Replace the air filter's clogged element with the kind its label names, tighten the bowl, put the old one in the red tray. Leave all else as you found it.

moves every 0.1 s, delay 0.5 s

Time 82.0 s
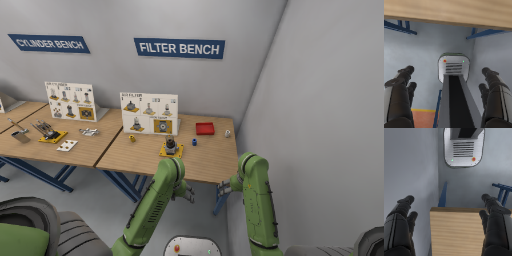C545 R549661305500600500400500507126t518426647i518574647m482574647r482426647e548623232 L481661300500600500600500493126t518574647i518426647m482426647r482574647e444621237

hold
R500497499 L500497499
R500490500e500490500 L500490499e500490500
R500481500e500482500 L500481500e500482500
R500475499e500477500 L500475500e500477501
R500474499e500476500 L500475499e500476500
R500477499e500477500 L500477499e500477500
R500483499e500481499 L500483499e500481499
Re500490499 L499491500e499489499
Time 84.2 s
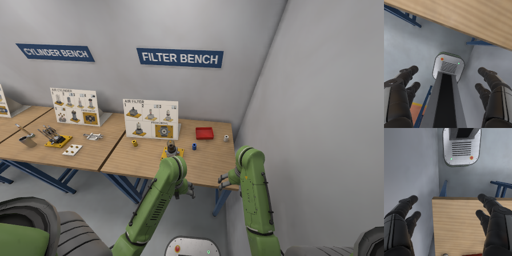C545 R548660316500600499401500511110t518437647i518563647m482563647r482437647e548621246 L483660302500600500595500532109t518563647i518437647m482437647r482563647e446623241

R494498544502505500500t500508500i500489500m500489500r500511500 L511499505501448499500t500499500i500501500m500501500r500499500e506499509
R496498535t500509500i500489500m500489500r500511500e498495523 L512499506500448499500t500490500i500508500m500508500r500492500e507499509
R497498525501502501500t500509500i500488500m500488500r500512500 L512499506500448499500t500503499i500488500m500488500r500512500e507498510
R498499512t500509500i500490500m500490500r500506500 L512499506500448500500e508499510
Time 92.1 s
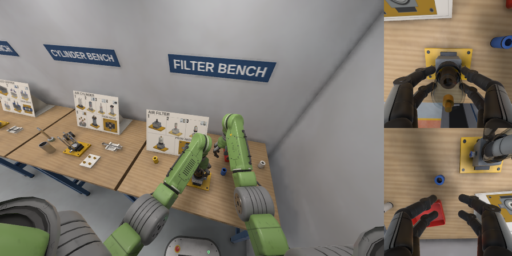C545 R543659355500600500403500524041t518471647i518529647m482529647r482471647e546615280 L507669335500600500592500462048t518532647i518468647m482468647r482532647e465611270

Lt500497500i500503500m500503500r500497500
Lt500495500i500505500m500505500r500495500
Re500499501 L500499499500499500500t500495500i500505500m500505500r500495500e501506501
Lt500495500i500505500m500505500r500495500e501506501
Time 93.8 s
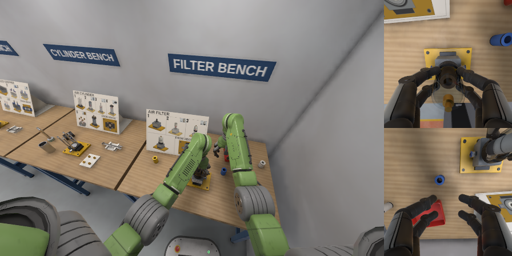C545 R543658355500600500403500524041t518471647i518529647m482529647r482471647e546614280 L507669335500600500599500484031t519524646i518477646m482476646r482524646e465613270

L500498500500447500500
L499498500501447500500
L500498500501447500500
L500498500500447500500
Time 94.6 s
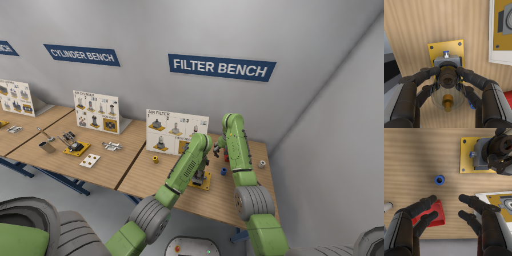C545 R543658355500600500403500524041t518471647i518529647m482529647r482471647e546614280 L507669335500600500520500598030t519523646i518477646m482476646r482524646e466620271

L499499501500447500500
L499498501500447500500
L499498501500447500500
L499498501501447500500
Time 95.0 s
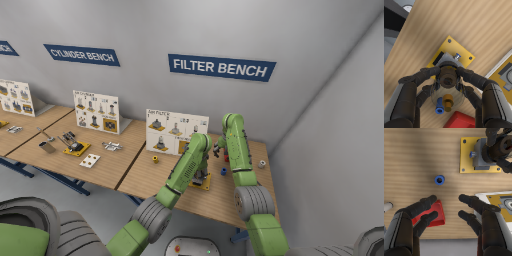C545 R543658355500600500403500524041t518471647i518529647m482529647r482471647e546614280 L507669335500600500446500584030t519523646i518477646m482476646r482524646e466624272

L499497500501447500500e501502502
L499497501500447500500
L499497501500447500500e502498503
Re500500501 L499496500501447501500e501496501
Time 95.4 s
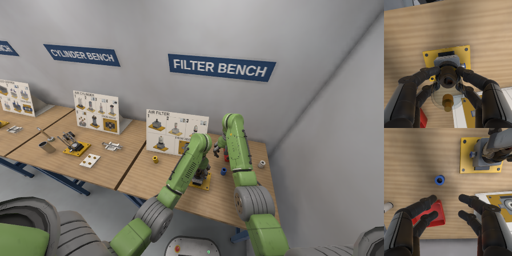C545 R543658355500600500403500524041t518471647i518529647m482529647r482471647e546614280 L507669335500600500402500522030t519523646i518477646m482476646r482524646e467628273

L499496500501447501500e501497502
L499496500500447500500e501500503
L498495500500450499500e501501503
L499495500500468500500
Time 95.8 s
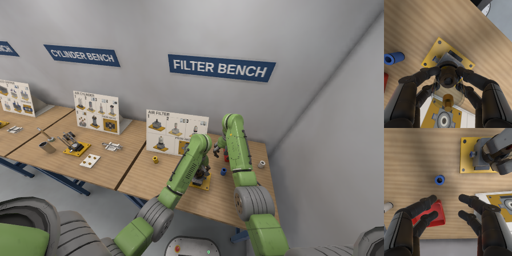C545 R543659355500600500403500524041t518471647i518529647m482529647r482471647e546614280 L507669335500600500415500447031t519523646i518477646m482476646r482524646e467630273

hold
hold
hold
L499496499t499489496i501516494m501517494r501483495
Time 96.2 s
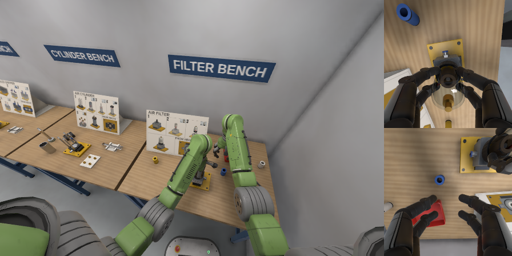C545 R543659355500600500403500524041t518471647i518529647m482529647r482471647e546615280 L507669334500600500476500403030t519523646i518477646m482476646r482524646e467630273

L499497499t500501500i500501500m500501500r500499500
L499498499501502500500i500499500m500499500r500501500
L499499498500504500500t500501500i500499500m500499500r500501500
L499500498500515500500t500501500i500498500m500498500r500501500
L499500499500528500500t500502500i500498500m500498500r500502500
L499500499500541500500t500507500i500494500m500493500r500506500
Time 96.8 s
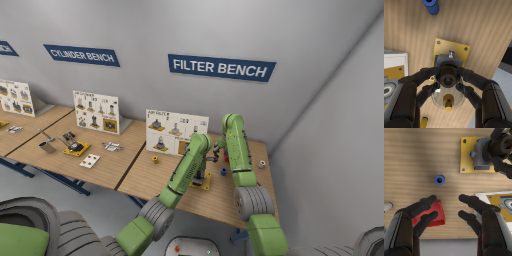C545 R543659355500600500403500524041t518471647i518529647m482529647r482471647e546614280 L507669334500600500495500400031t519524646i518477646m482476646r482525646e467630273

L499500499500549500500t499507500i500494500m500494500
L499499499500553500500t499505500m500496500r500503500
L500499498500554500500t499501500i500498500
L500499499500554500500t500499500
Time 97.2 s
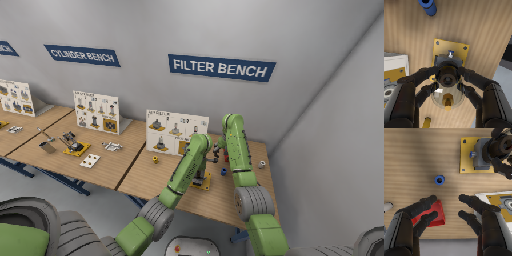C545 R543659355500600500403500524041t518471647i518529647m482529647r482471647e546614280 L507669335500600500480500402037t519526646i518473647m482474647r482527647e467630273

L499500499500554500500
L499499499500554500500
L500499499500553500500
L500500499500553500500
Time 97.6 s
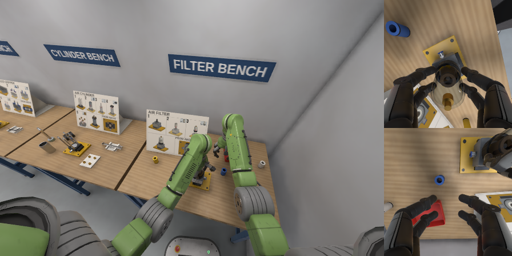C545 R543659355500600500403500524041t518471647i518529647m482529647r482471647e546614280 L507669335500600500421500439050t519533646i518468647m482468647r482532647e466627272

L500499499500554500500
L499499499500554500500
L499499498500554500500
L499500499501554500500
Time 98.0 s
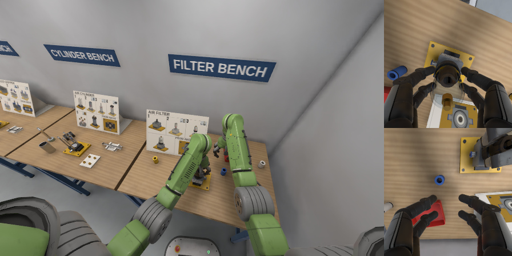C545 R543659355500600500403500524041t518471647i518529647m482529647r482471647e546614280 L507669334500600500401500514049t519532646i518467647m482468647r482532647e466624271

L500500499501553500500
L500499499500553500500
L500499499500554500500
L499499499500554500500
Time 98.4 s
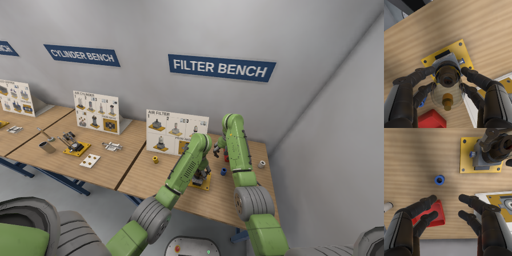C545 R543659355500600500403500524041t518471647i518529647m482529647r482471647e546614280 L507669335500600500440500580049t519532646i518467647m482468647r482532647e466620271

L499499498500553500500
L500499499501554500500
L500500499501554500500
L499500499500553500500
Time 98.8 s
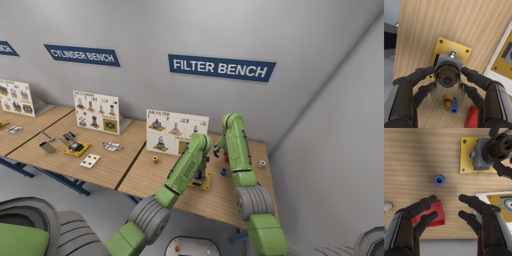C545 R543659355500600500403500524041t518471647i518529647m482529647r482471647e546614280 L507669335500600500514500599049t519532646i518467647m482468647r482532647e466617270

L499499499500553500500e500499501
L499499499500554500500
L500499499500550500500
L500499499500532500500
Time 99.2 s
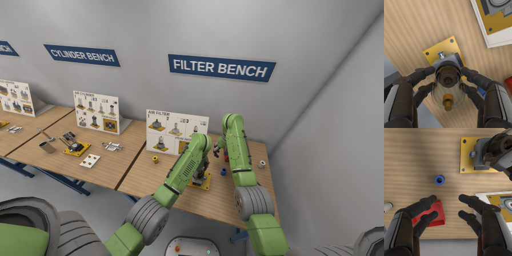C545 R543659355500600500403500524041t518471647i518529647m482529647r482471647e546614280 L507669335500600500580500560049t519532646i518467647m482468647r482532647e465614270

L500499499500512500500
hold
hold
Lt500498500i500503500m500503500r500497500
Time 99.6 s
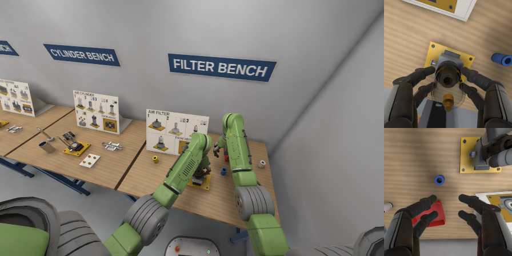C545 R543658355500600500403500524041t518471647i518529647m482529647r482471647e546614280 L507668335500600500599500486049t519532646i518467647m482468647r482532647e465611270

Lt500495500i500505500m500506500r500495500
L499500499500499500500i500505500r500495500
L499500499500498500500t500495500i500505500m500506500r500495500
L499499499500496500500t500495500i500505500m500506500r500495500
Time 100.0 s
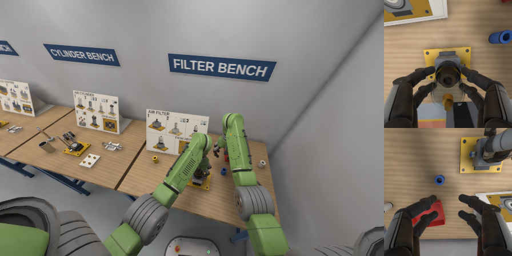C545 R543658355500600500403500524041t518471647i518529647m482529647r482471647e546614280 L507668335500600500595500467049t519532646i518467647m482468647r482532647e465611270

L500499499500492500500i500505500m500502500r500499500
L500499499500484500500t500499500i500502500m500503499r500498499
L499499499501475500500t500493498i500511497m500513496r500488496
L499500499501462500500t500486495i500521492m500523491r500478492
L500499499500452500500t500481493i500527489m500528489r500472489
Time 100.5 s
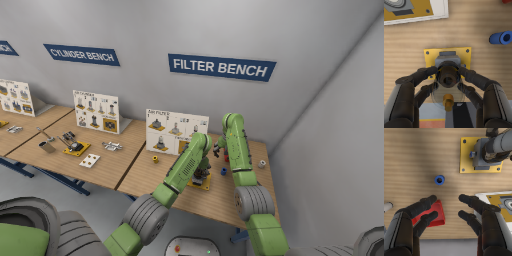C545 R543658355500600500403500524041t518471647i518529647m482529647r482471647e546614280 L507668335500600500595500469038t519527647i518473647m482474647r482527647e465611270

L500499499500447500500i500525490
L500498499500446500500
L500498499500447500500
L499498499500447500500
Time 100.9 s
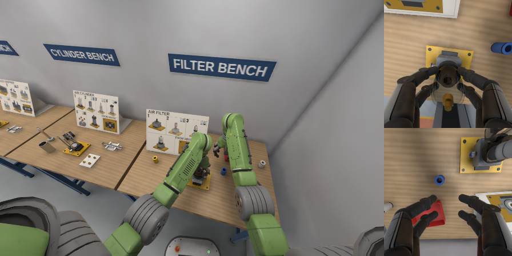C545 R543658355500600500403500524041t518471647i518529647m482529647r482471647e546614280 L507668335500600500600500498034t519525647i518475647m482476647r482526646e465613270

L499498499501447500500r500474491
L499498499501446500500
L499498499500446500500
L499499499500446500500
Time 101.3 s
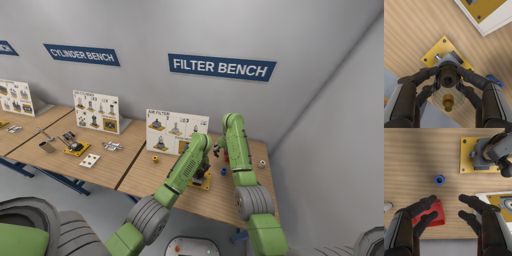C545 R543658355500600500403500524041t518471647i518529647m482529647r482471647e546614280 L507668334500600500574500568032t519524646i518476646m482477646r482525646e466617270

L499499499500446500500
L499498499500446500500
L499498499500447500500
L499498499500447500500
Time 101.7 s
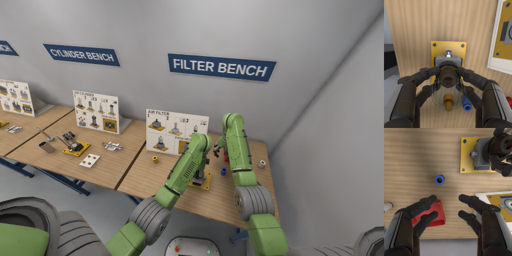C545 R543658355500600500403500524041t518471647i518529647m482529647r482471647e546614280 L507668334500600500504500600032t519524646i518476646m482477646r482525646e466621271

L499498499500447500500
L499498499500446500500
L499497499500446500500
L499497499500447500500e500500503
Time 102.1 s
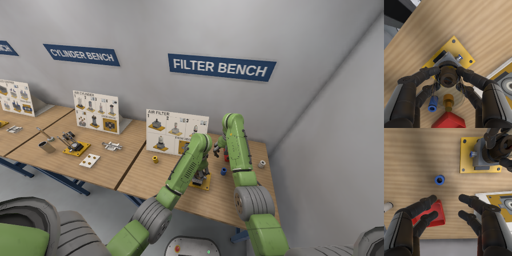C545 R543658355500600500403500524041t518471647i518529647m482529647r482471647e546614280 L507668334500600500432500573031t519524646i518476646m482477646r482525646e466625271

L499497499500447500500e500496502
L499497499500446500500e500497501
L499496499501446499500e500499502
L499496499501446499500e500498501
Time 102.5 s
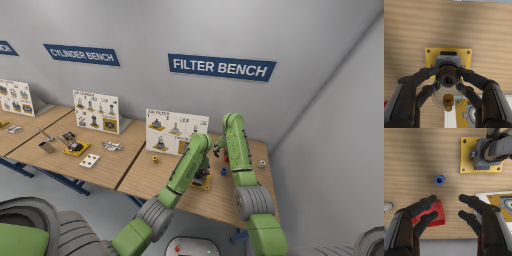C545 R543658355500600500403500524041t518471647i518529647m482529647r482471647e546614280 L507668334500600500400500504031t519524646i518476646m482477646r482525646e467629272

L499496499500447500500e501498502
L499495499500450500500e502500502
L499495498500468500500e501501501
L499496498500488500500
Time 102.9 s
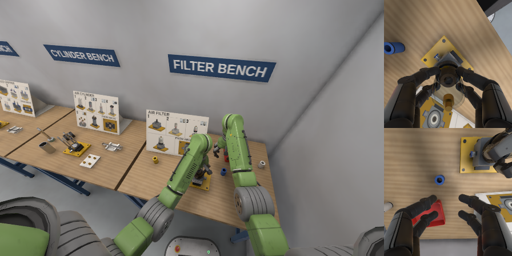C545 R543659355500600500403500524041t518471647i518529647m482529647r482471647e546614280 L507669334500600500426500432032t519523646i518476646m482477646r482524646e467629272

hold
hold
Lt499488496i501519494m501520493r501480493
L499497499t500496499i500507498m500507498r500493498
